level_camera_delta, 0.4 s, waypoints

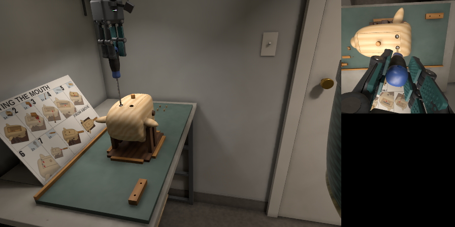R -185 106 719, 0 100 0, -54 0 -84, 31. Base. Camera 1329, -2 42 91, 100 4 0

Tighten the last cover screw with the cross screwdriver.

R497503499500597501469 B500500500
